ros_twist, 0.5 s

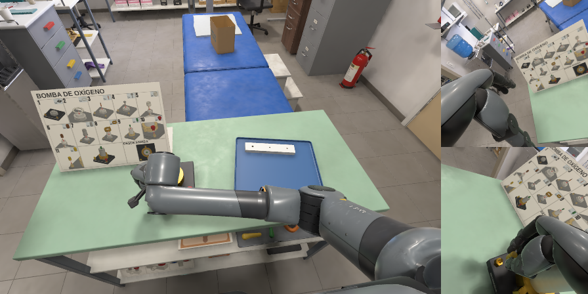R 469 168 90, -3 4 -100, 77 64 0, 4, tips 17 35 124, 25 59 125, 6 54 124, -14 43 56. L 359 422 456, -1 0 -100, -95 -30 1, 96, tips 17 13 122, 29 -106 123, 6 -107 125, -18 -107 121. Base. Head -8 50. Camera 126 -10 679, 63 -9 -77, -14 -99 0

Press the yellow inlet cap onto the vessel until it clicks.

right_twist: {linear: {x: -0.001, y: 0.002, z: -0.021}, angular: {x: 0.00, y: 0.00, z: 0.00}}
right_gripper: {position: 0.000}
right_thumb: {thumb_x: 0.000, thumb_y: 0.000, thumb_z: 0.000}
right_index: {index_x: 0.000, index_y: 0.000, index_z: 0.000}
right_middle: {middle_x: 0.000, middle_y: 0.000, middle_z: 0.000}
right_ring: {ring_x: 0.000, ring_y: 0.000, ring_z: 0.000}
left_twist: {linear: {x: 0.000, y: 0.000, z: 0.000}, angular: {x: 0.00, y: 0.00, z: 0.00}}
left_gripper: {position: 0.096}
left_thumb: {thumb_x: 0.000, thumb_y: 0.000, thumb_z: 0.000}
left_index: {index_x: 0.000, index_y: 0.000, index_z: 0.000}
left_middle: {middle_x: 0.000, middle_y: 0.000, middle_z: 0.000}
left_ring: {ring_x: 0.000, ring_y: 0.000, ring_z: 0.000}
cmd_vel: {linear: {x: 0.000, y: 0.000}, angular: {z: 0.000}}
head: {pan: 0.00, tilt: 0.00}
